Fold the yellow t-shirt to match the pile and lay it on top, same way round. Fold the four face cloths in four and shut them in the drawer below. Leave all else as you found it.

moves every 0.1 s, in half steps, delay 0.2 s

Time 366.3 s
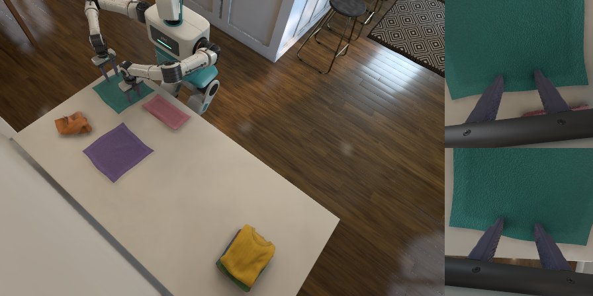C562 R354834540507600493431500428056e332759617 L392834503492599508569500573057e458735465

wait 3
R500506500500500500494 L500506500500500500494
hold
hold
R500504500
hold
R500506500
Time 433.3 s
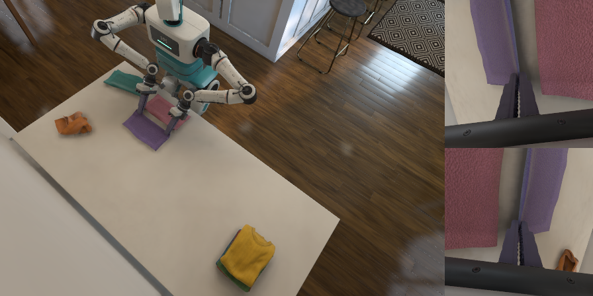C562 R404831476468576443453436440004e363744537 L445832443452576456547564560004e549761463

R499498498500500500518 L501498497500500500518
L501496497
R499496498501500497500 L499494498502500499500
R499496498 L499496498
R499496498 L500496500502500499500
R502496499502500499500 L501496502502500499500
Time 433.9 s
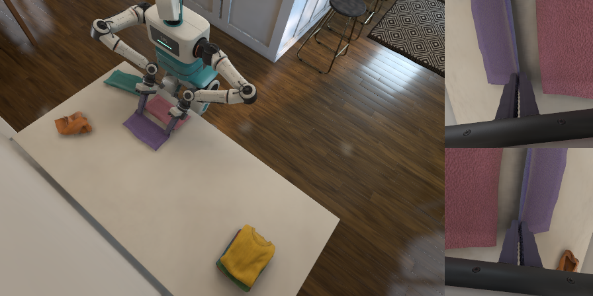C562 R403831475470577444452437439022e362743537 L445831442453577457548564561022e549761463

R503496505503502498500 L503494505503500498500
R506496508505500497500 L506496508505500497500
R510496510507500496500 L508496512505500494500
R511496512507500496500 L509498513505500494500e501490497
R511498512507500496500 L509498513507500496500
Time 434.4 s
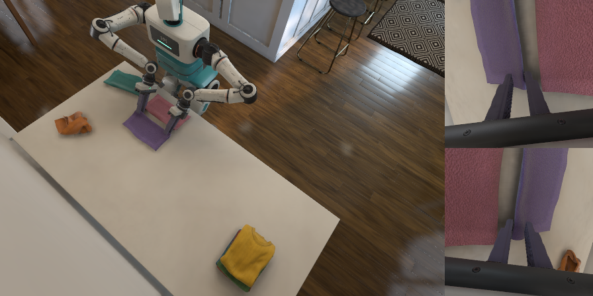C562 R405830477472580447450441437022e362743538 L446829445455580460550559563022e550760463

R511498512505500494500 L511496512507500496500
R510494510505500494500 L510494510507500496500
R507490510508500494513 L507490510508500494513
R506484508512500492500 L506484508510500490500
R504478507515500487500 L506480505515500487500
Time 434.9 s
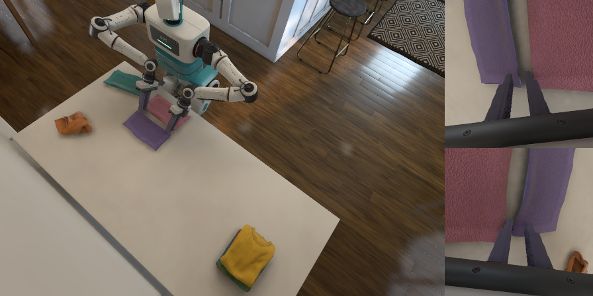C562 R407828480475584452447447434022e361741539 L448828447459584465552553567022e550758464

R501476504517500486500 L502474503517500486500
R498472501517500486514 L498472501517500486528
R494472495515500487500 L491472494517500486500
R487472487514500488500 L485474488515500487500
R480474485515500490500 L482474484514500488500
